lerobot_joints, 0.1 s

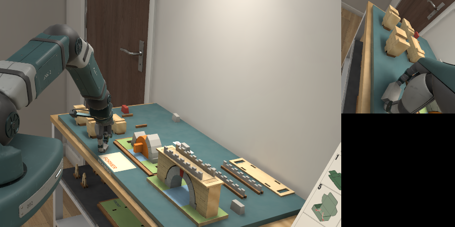R joints -88 71 64 10 -3, 72 717 36, 3 -3 -100, -1 100 -3, 22, tips 15 20 125, 15 71 126, 7 43 71. Torso joints 731. Base. Camera 506 -751 732, -13 93 -35, 98 17 7
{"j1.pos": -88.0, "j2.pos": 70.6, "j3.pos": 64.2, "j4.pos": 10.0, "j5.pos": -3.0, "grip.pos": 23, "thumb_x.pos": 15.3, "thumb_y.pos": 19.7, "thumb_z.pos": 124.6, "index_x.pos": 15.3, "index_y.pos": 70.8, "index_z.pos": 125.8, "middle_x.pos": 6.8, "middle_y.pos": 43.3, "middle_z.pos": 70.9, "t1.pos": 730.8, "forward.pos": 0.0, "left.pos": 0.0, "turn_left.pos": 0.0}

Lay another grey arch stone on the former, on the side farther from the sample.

{"j1.pos": -87.6, "j2.pos": 68.1, "j3.pos": 66.3, "j4.pos": 10.0, "j5.pos": -0.4, "grip.pos": 8, "thumb_x.pos": 15.9, "thumb_y.pos": 25.4, "thumb_z.pos": 123.6, "index_x.pos": 16.0, "index_y.pos": 64.8, "index_z.pos": 125.0, "middle_x.pos": 6.8, "middle_y.pos": 43.3, "middle_z.pos": 68.6, "t1.pos": 730.8, "forward.pos": 0.0, "left.pos": 0.0, "turn_left.pos": 0.0}
